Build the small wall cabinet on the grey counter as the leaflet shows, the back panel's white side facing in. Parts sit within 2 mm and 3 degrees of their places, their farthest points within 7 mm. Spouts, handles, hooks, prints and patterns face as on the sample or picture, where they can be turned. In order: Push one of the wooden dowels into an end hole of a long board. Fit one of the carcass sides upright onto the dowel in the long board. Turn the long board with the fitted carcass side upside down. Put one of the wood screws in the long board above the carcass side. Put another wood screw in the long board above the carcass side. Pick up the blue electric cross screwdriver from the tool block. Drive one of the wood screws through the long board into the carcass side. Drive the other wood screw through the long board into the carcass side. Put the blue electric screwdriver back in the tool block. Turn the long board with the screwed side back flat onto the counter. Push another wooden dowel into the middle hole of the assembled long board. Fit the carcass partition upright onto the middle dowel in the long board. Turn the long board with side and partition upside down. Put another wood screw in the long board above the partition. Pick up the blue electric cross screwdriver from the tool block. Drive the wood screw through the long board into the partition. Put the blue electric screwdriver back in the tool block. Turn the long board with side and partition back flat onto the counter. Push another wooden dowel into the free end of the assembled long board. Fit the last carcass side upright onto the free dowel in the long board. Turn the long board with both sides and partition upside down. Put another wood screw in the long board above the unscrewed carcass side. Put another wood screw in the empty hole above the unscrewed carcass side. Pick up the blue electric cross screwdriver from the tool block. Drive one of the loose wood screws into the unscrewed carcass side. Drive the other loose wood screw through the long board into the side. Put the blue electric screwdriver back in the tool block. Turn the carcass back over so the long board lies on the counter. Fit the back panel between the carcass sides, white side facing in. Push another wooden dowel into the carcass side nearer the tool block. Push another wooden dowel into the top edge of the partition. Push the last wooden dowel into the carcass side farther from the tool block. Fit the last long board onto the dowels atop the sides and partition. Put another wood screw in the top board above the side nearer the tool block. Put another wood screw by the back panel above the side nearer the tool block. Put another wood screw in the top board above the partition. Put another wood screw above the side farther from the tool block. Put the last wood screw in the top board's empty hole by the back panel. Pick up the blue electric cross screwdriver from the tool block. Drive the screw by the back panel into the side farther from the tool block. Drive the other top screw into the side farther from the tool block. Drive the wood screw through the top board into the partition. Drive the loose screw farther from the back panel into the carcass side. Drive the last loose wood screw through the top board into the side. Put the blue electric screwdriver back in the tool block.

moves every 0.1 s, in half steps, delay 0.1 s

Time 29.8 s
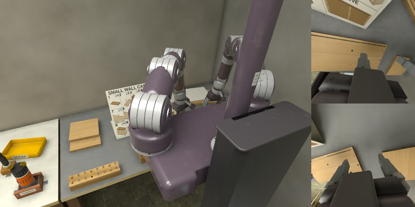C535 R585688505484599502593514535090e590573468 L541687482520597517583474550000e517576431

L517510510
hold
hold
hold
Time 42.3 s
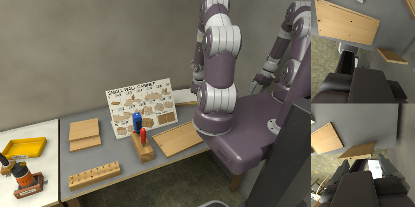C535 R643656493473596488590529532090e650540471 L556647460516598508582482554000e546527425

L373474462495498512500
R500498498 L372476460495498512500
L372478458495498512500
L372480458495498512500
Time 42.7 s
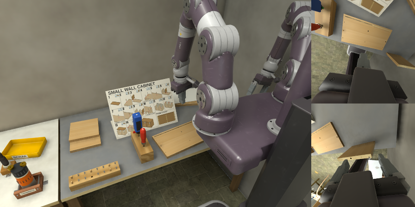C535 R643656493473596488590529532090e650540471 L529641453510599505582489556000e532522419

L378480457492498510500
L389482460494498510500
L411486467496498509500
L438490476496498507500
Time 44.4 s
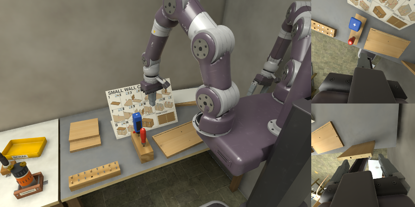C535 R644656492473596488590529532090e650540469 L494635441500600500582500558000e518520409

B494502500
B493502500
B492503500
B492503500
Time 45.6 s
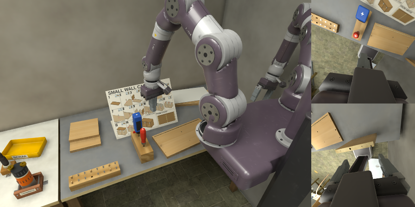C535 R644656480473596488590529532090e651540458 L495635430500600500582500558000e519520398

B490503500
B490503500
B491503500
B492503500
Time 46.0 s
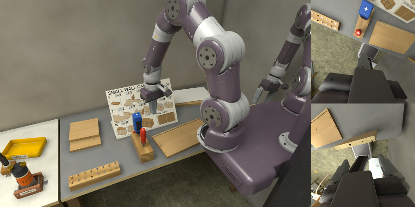C535 R645656476473596488590529532090e652540453 L495635425500600500582500558000e520520393

B493503500
B493503500
B493502500
B494501500
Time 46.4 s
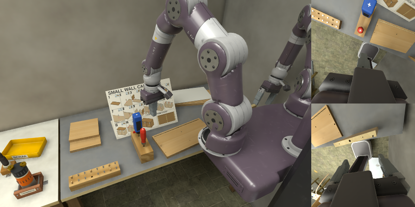C535 R645656472473596488590529532090e652540450 L495635422500600500582500558000e520520390

B495501500
B496502500
hold
B498501500
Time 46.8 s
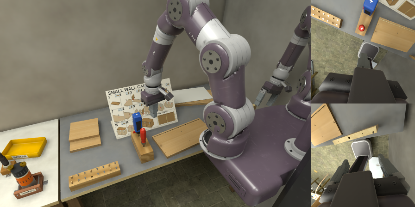C535 R645656470473596488590529532090e652540447 L496635419500600500582500558000e520520387

hold
hold
L501498496
hold
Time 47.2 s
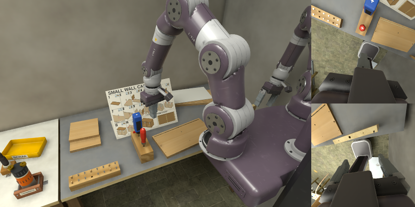C535 R645656469473596488590529532090e652540447 L496635419500600500582500558000e520520387

hold
hold
hold
hold
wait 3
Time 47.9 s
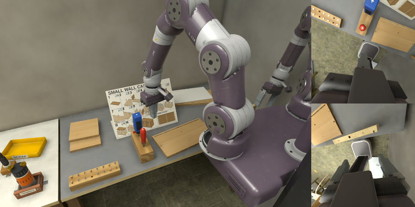C535 R645656469473596488590529532090e652540447 L496635419500600500582500558000e520520387

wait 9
R500498498500502500460
R494500500499510496460
R488504501496520493460
R479508505495536489500
R471510507494552485500
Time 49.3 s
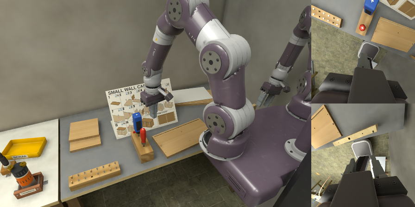C535 R644657469475596488593527525048e651540447 L496635419500600500582500558000e520520387

R465512509493564481500
R462514512493570481500
R458514513495574481500
R458514513498576482500
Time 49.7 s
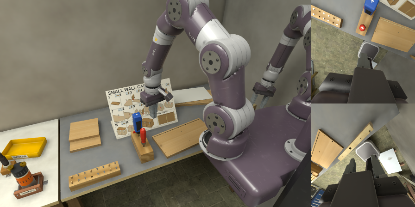C535 R636660472483598493597515480048e643540450 L496635419500600500582500558000e520520387

R460514512500576484500
R462514512500574485500
R464512511501570487500
R468510510503560489500
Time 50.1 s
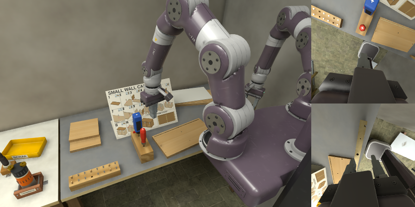C535 R627664475494600497572503430048e632542453 L496635419500600500582500558000e520520387

R477508508504544491500
R486504503503530495500
R494500500
R498498499500504500500
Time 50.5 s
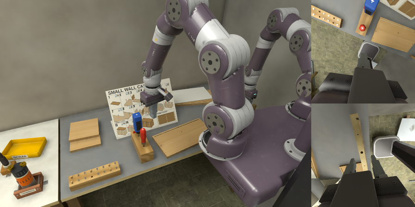C535 R622666477500600500544500410048e625543455 L495635419500600500582500558000e520520387

hold
R501500498
hold
hold
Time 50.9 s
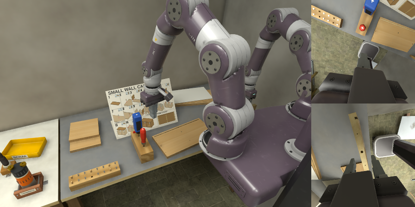C535 R622666477500600500542500409048e625543455 L496635418500600500582500558000e520520387

hold
R501506498
R501514498502496500500
R501526498
R501534498500496500500
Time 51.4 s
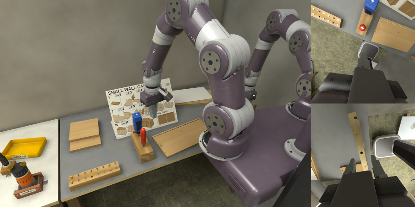C535 R622668477500600501544500410048e625546456 L496635418500600500582500558000e520520387

R501538498
R501540498
R501540496
R501536498
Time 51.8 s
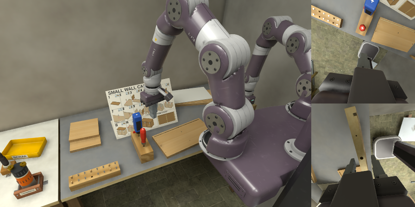C535 R622676477500600500545500411048e624552459 L496635419500600500582500558000e520520387

R501528498
R501520498
R500510498
hold
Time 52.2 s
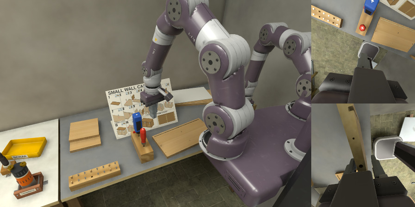C535 R622683477500600500545500411048e624559461 L496635419500600500582500558000e520520387

hold
hold
R501498498500500500460
R502498500500500500460
R500498500500500500460
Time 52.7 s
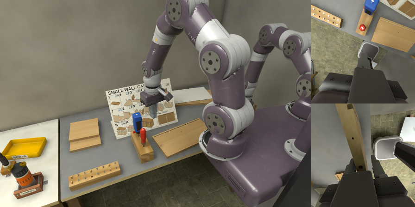C535 R622683477500600500545500411042e624559461 L496635418500600500582500558000e520520387

R500498498500500500490
R501498498502500500490
R501498498502500500490
R500498498500500500500
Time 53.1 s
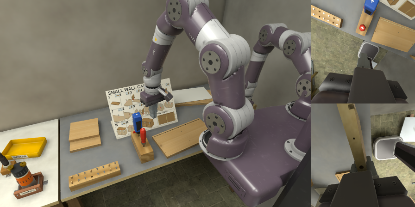C535 R622683477500600501545500411022e624559461 L496635419500600500582500558000e520520387

hold
hold
hold
hold
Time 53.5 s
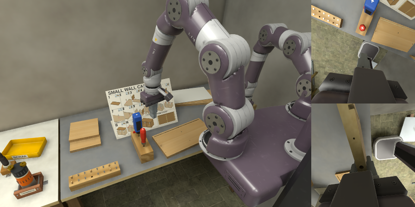C535 R622683477500600500545500411022e624559461 L496635419500600500582500558000e520520387

R502486500
R502474500
R502462500
R501456498
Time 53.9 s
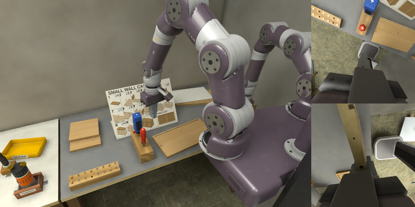C535 R622681477500600500545500411022e624557460 L496635419500600500582500558000e520520387

R500456498
R500464498
R500478500
hold
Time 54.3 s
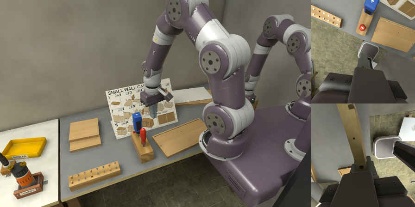C535 R622673477500600500545500411022e625549457 L496635418500600500582500558000e520520387

R501496498
R501496498
hold
hold
R495494497501492498500
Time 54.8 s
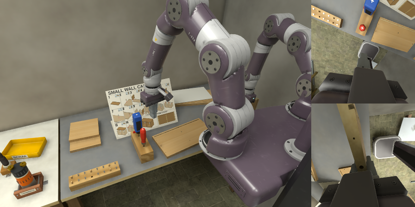C535 R622672477500600500545500411022e625549457 L496635419500600500582500558000e520520387

R488492495501484498500
R480488493500472500500
R471484491498462500500
R464480488500454500500
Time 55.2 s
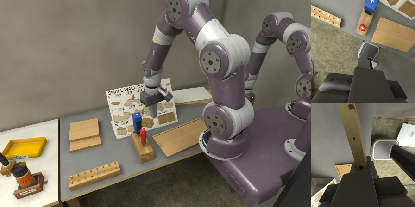C535 R619671476500600500559500419022e623548456 L496635419500600500582500558000e520520387

R462480489500450500500
R462480487500448500500
R460480487500448500500
R460480487500446500500
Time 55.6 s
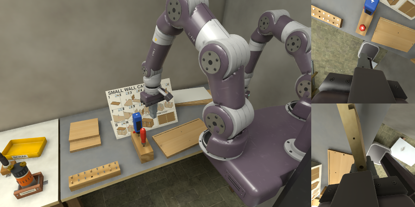C535 R610667474500600500585500447022e616545453 L496635419500600500582500558000e520520387

R462482489500448500500
R462484487500448500500
R461484485500448500500
R461486485500448500500
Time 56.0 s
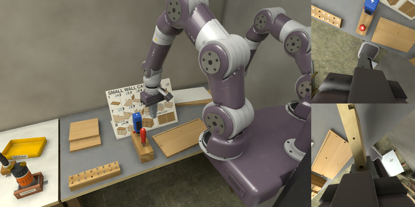C535 R601664471501600500599499485022e610542450 L495635419500600500582500558000e520520387

R461490483500448500500
R460492481500448502500
R458492480500448502500
R451492477502454500500
